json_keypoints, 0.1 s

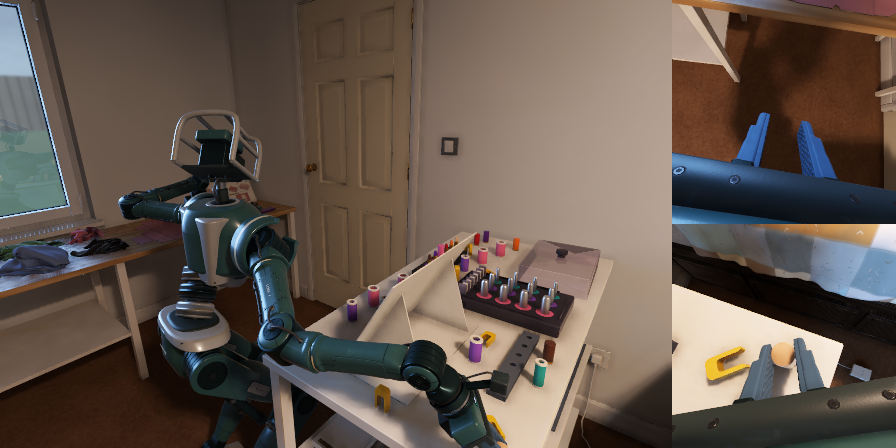R 111 -877 45, 43 -47 -77, -73 -68 0, 23. L 145 649 139, -2 50 -86, 100 4 0, 33. Base. Camera -393 -1085 603, 60 75 -30, 78 -63 -3
{"right": {"points": [59.9, -821.0, 138.4, 127.1, -862.3, 45.4, 95.5, -891.6, 45.5]}, "left": {"points": [146.9, 588.4, 242.6, 170.9, 650.0, 139.1, 118.4, 647.8, 139.0]}, "base": [0.0, 0.0, 0.000]}

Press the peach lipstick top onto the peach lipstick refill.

{"right": {"points": [59.8, -820.4, 141.3, 123.4, -865.2, 48.5, 99.3, -887.6, 48.6]}, "left": {"points": [149.5, 586.9, 242.1, 173.8, 648.5, 138.6, 121.2, 646.5, 138.5]}, "base": [-0.2, 0.0, 0.000]}
